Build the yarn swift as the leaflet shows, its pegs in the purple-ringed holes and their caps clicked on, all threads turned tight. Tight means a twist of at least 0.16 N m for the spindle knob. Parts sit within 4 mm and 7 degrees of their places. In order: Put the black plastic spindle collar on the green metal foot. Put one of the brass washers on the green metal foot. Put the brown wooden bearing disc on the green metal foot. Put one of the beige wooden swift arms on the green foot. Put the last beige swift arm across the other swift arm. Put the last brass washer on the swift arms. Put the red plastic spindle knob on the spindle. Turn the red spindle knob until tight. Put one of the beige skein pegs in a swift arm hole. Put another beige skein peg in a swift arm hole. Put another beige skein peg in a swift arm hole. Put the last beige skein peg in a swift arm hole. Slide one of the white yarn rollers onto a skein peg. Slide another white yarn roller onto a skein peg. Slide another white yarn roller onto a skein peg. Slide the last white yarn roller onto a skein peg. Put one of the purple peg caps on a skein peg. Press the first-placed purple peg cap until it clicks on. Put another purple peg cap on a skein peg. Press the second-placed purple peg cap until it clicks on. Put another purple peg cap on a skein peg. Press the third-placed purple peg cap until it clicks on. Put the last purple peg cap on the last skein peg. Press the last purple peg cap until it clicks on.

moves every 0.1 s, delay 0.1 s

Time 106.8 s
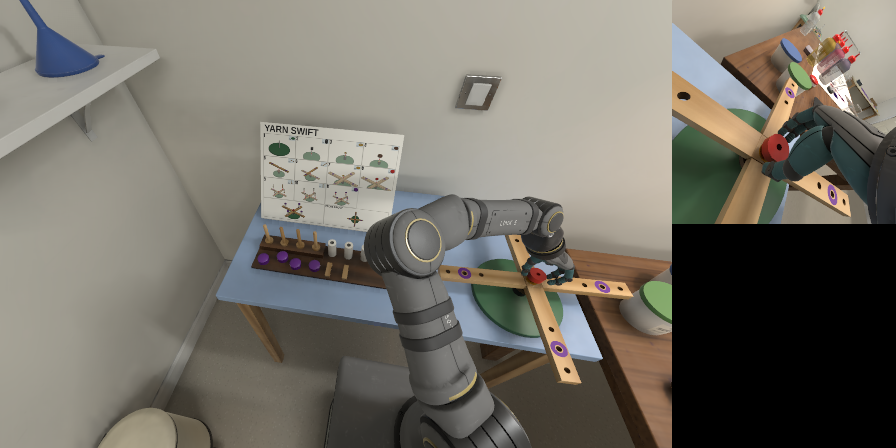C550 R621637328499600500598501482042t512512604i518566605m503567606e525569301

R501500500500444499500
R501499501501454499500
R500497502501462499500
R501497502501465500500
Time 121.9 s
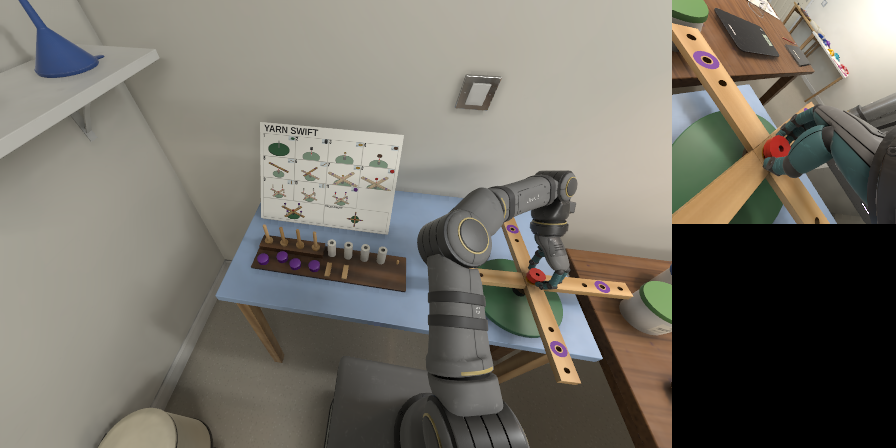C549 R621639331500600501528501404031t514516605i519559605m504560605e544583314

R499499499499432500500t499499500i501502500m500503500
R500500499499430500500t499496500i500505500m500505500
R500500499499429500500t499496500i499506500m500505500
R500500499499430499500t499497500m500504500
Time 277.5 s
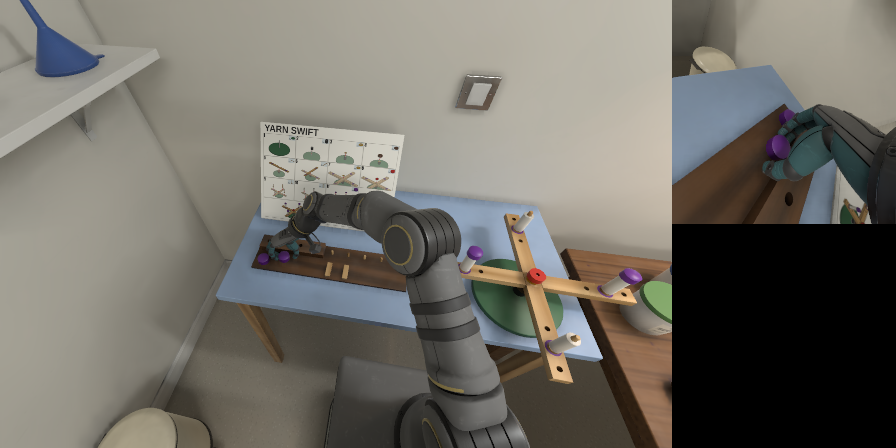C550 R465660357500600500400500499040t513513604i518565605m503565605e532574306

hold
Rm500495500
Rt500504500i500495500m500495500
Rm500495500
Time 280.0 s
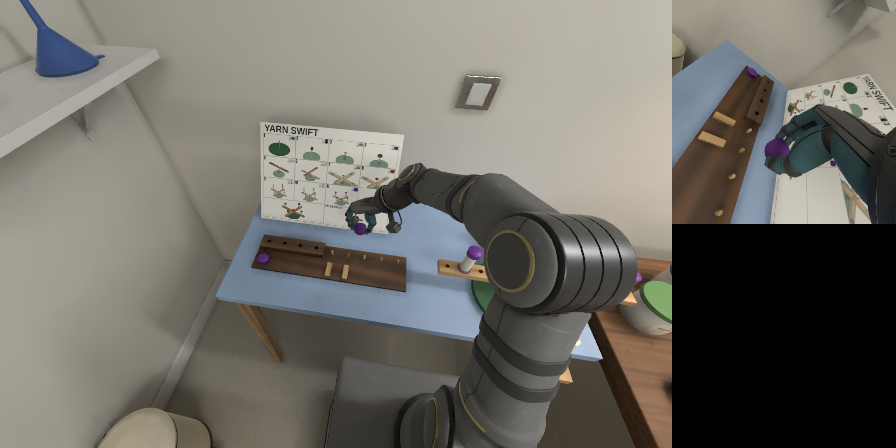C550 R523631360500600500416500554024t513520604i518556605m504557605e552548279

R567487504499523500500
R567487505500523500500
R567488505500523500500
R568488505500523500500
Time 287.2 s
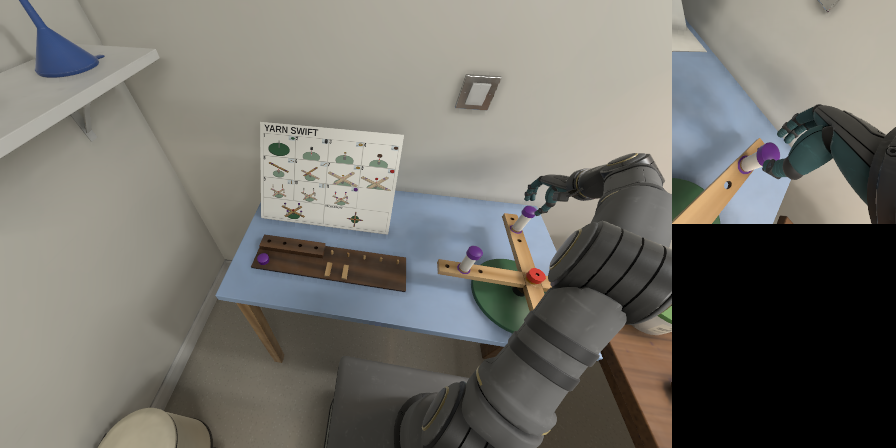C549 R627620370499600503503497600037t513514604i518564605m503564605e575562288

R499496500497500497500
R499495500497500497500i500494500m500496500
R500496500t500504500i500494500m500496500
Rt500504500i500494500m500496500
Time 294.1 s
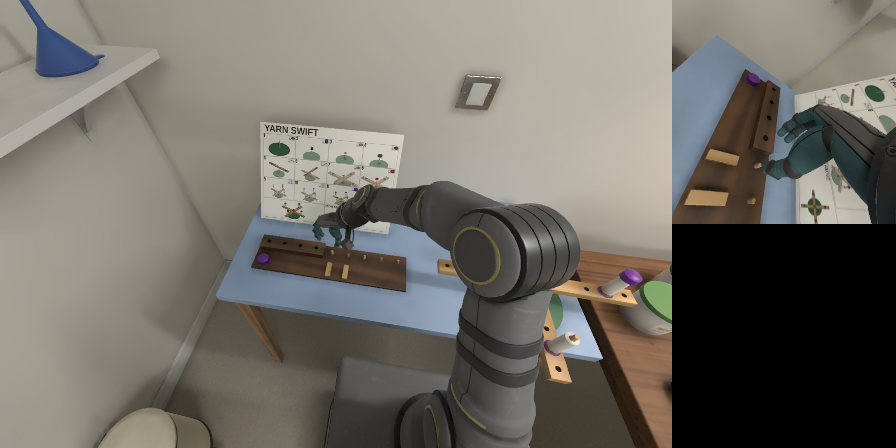C550 R490644358501600500414501551040t513513605i518565606m503566605e542554290

R434513496500488501500
R436512496500490500500
R439512496500491500500
R448510496501493500500e467519508
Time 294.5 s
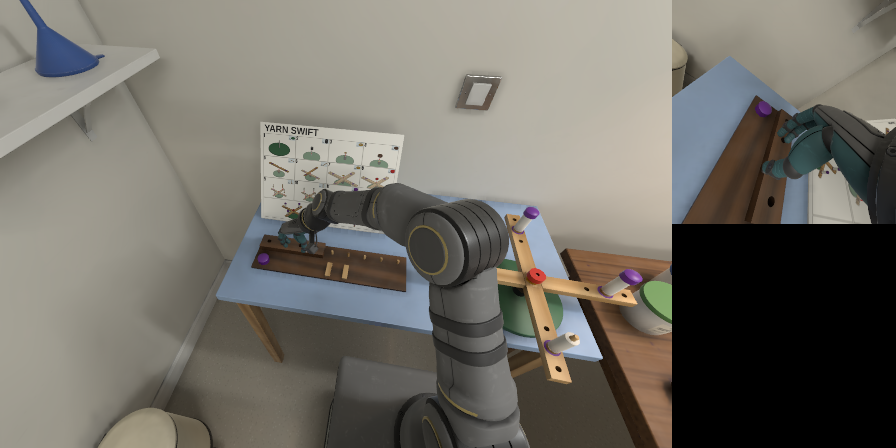C550 R470649356500600499408501540040t513513605i518565606m503566605e534560295

R457509496501495501500
R469506497
R478504498
R486502499
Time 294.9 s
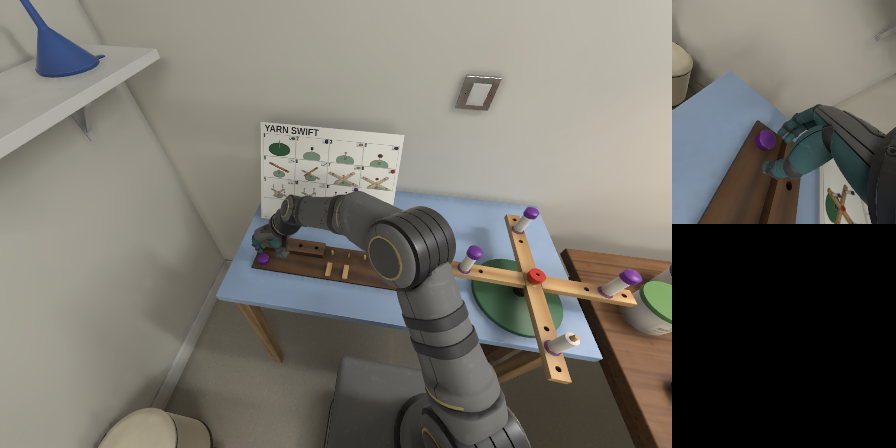C550 R453652355500600500406500534040t513513605i518565606m503566605e523567298

R492501500500500500500
R497500500
R499500500
hold
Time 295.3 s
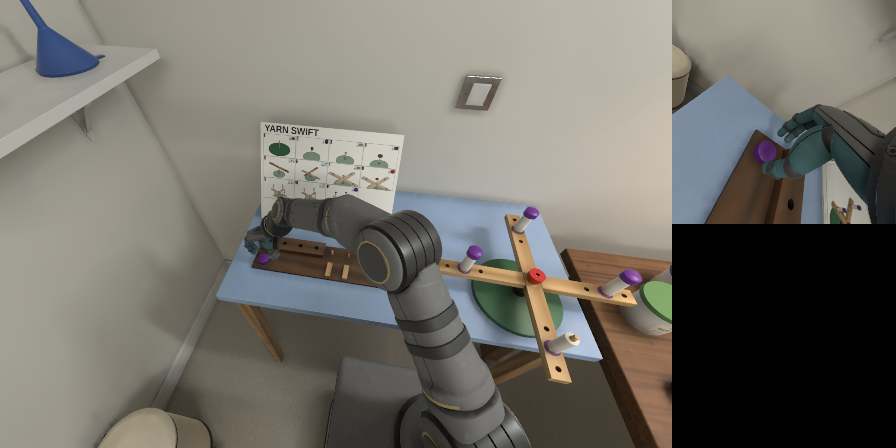C550 R450653355500600500406501534040t513513605i518565606m503566605e521568298

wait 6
R502499500
hold
hold
R501499500
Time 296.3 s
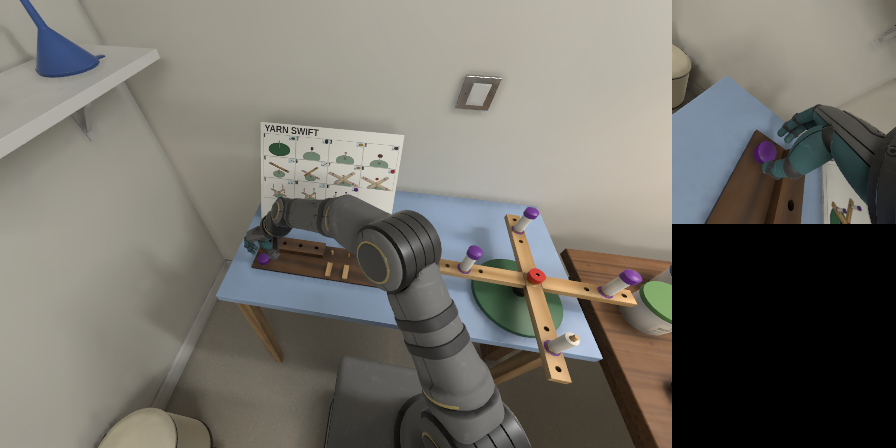C550 R450653355500600500406500534040t513513605i518565606m503566605e521568298

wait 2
R500508500
R499517500
R499521500
R500518500
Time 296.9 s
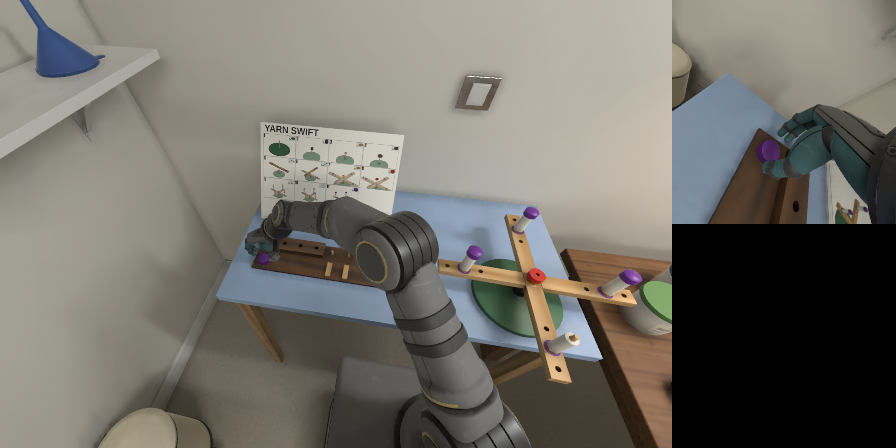C550 R449657355501600500406501533040t513513605i518565606m503566605e521570299

R501511500
hold
hold
hold
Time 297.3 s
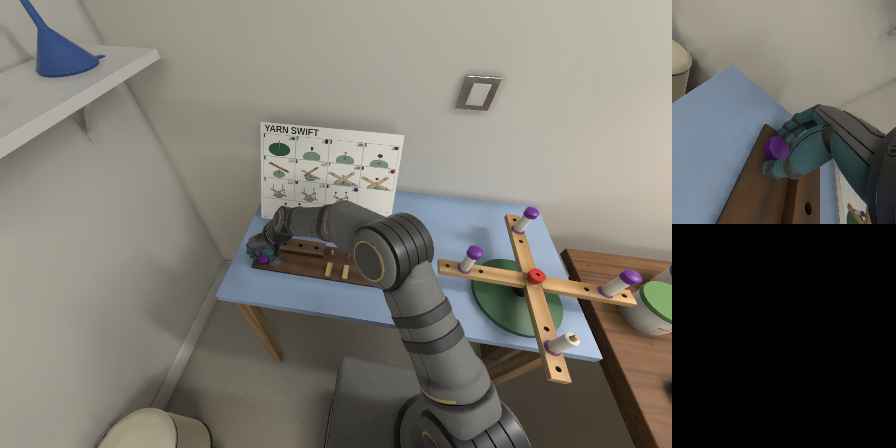C550 R449660355500600500406500534040t513513605i518565606m503566605e521572300

Rt500506500i500496500m500497500
Rt500508500i500494500m500495500
Ri500493500m500495500
Rt500506500i500493500m500495500
Rt500501500i500498500m500495500
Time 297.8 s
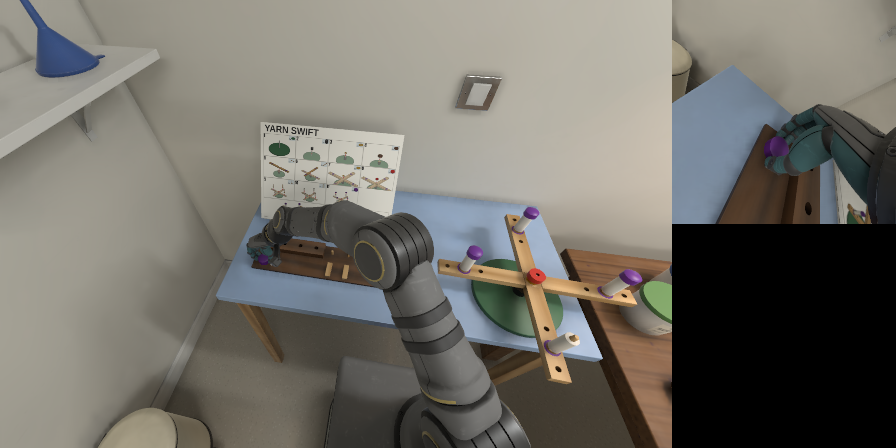C550 R449660355500600500406500534029t513519605i518560606m503561605e521572300

Rt500501499m500495500
Rt500504499i499496499m500499500
Rt501510498i499492498m500499499
Rt501515497i499490498m501498499
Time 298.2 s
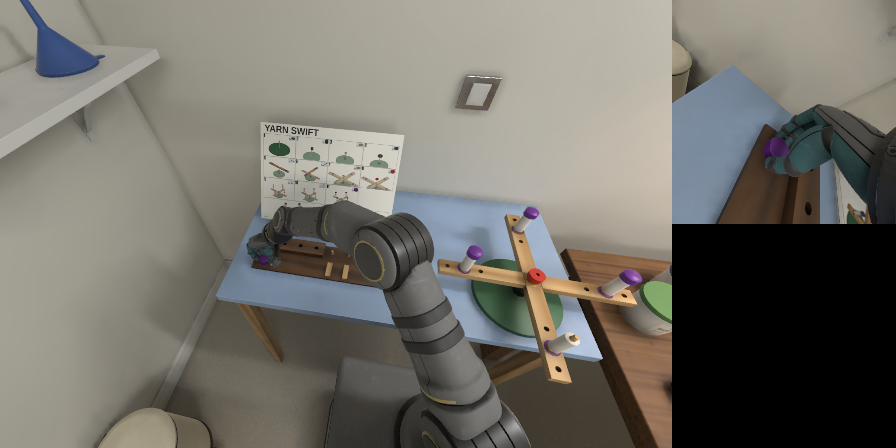C550 R449660355500600500406500534027t513519605i518558606m503558606e521572300

Rt501517496i500489497m501496498
R501497500t501511497i500491498m500497499
R502487500m500497499
R505475502
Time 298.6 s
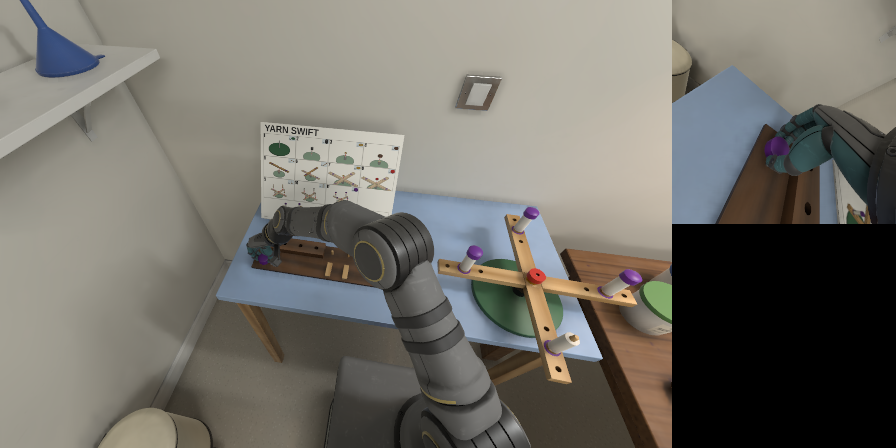C550 R449659355500600500406500533024t512521604i518557606m503558605e521571300

R516462507500502501500
R529455513500505501500
R544457518500508500500
R553464521500509500500
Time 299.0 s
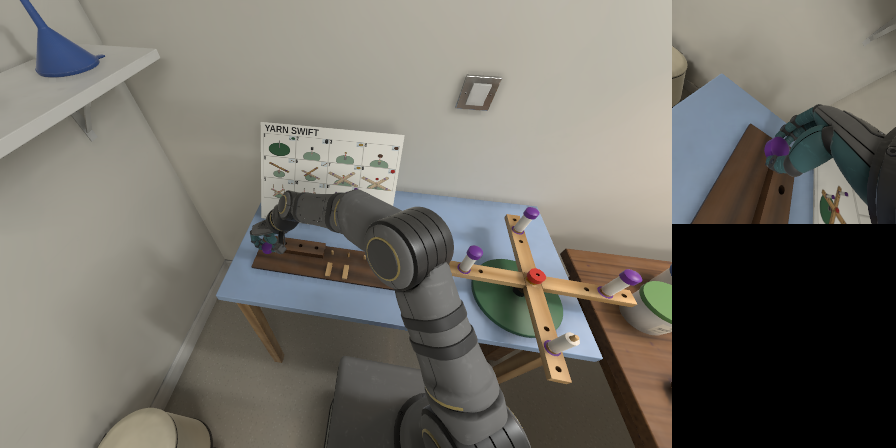C550 R455647357500600500407500537024t512521604i518557606m503558605e524566297

R559472522500510500500
R563478522500511500500
R565482520500511500500
R566486519499512500500
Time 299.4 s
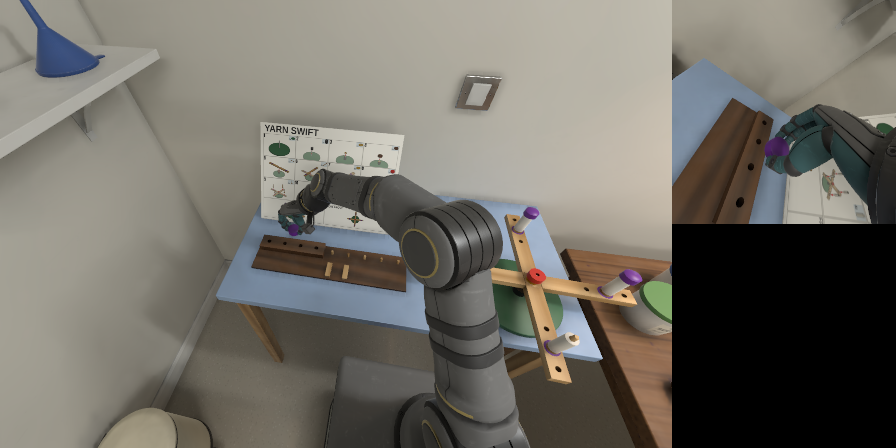C550 R475638365500600500412499548024t512521604i518557606m503558605e534559294

R567487516499513500500e519488488
R568488514499514500500
R569487510500515499500
R569487507500515499500
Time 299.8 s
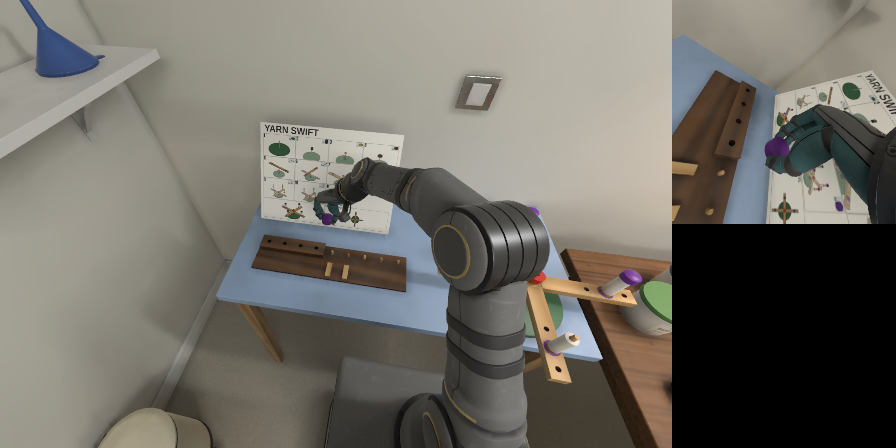C550 R498634371499600500421500561024t512521604i518557606m503558605e541554290

R569487503500515499500
R568486500500515500500
R568486496500516500500
R568486492500516500500
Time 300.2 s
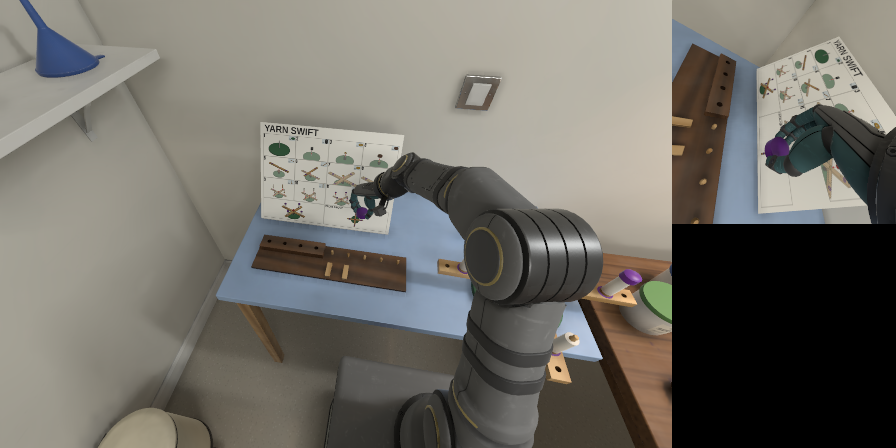C550 R525628372500600500435500576024t512521604i518557606m503558605e548549282

R567486487500516500500
R566485483500516500500
R564485478500517500500
R563485474499517500500
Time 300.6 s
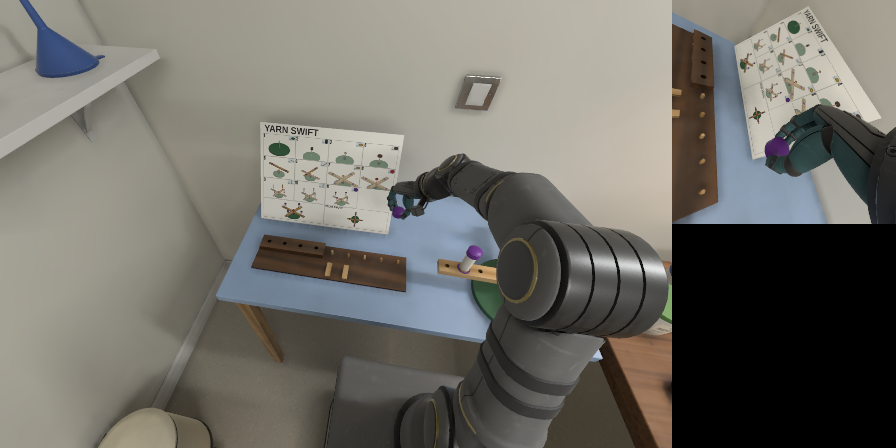C550 R547623366499600501451499587024t512521604i518557606m503558605e551546274

R561486469499516500500
R559486466499516500500
R556486462500516499500t502513497i499490497m500496498
R553486458500516499500t502514497
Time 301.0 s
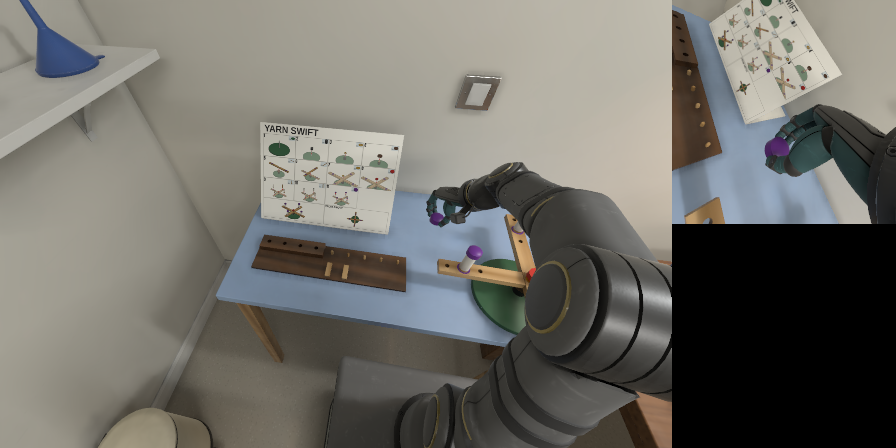C550 R568619355499600500469499595024t512521604i518557606m503558605e551543264

R550486455500515500500t502515497i499489497
R548487452499515500500m500496499
R546487450499514500500
R543487447499514500500
